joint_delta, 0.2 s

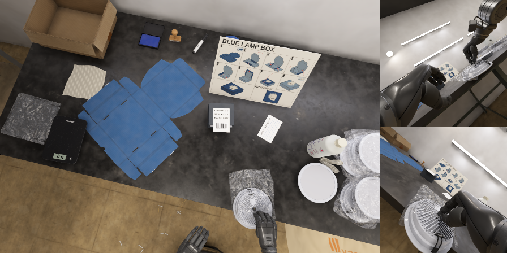R joints 72 37 -69 114 12 -65 65, 601 -71 58, 50 13 -86, 83 21 52, 0, tips 12 43 124, 22 48 125, 6 52 128, -12 47 122, -28 49 109. L joints 21 59 -40 136 -35 -32 84, 473 138 54, 73 -37 -57, -52 25 -82, 40, tips 15 -19 124, 21 -75 125, 4 -75 125, -12 -75 122, -27 -77 109. Torso joints 171. Base. Camera 680 246 1113, 22 5 -97, 23 -97 0

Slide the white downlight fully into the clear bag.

R521497496493523495496500t507530485i497483492m499487493r500500500l500500500 L501501500501501500500501t500500500i500500500m500501500r500499500 B500500500
